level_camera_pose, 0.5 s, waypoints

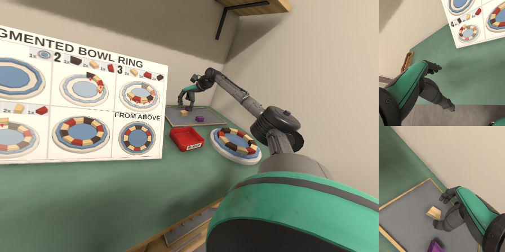R 39 246 663, 0 100 0, -71 0 70, 56, tips 15 11 124, 24 82 126, 6 82 125, -10 40 66, -21 39 59. L -321 189 -26, 0 100 0, 78 0 -63, 96, tips 15 12 123, 21 -106 124, 4 -106 125, -13 -107 122, -28 -104 102. Base. Head -52 18. Camera 313, 12 48 87, 97 -25 0
R510561416500600500429500570056t500500500i500500500m500500500r500500500l500500500 L420547244500600500578500437096t500500500i500500500m500500500r500500500l500500500 B500500500 E500500

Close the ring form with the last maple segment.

R510569416499600499429500570023t500517500i500484500m501484500
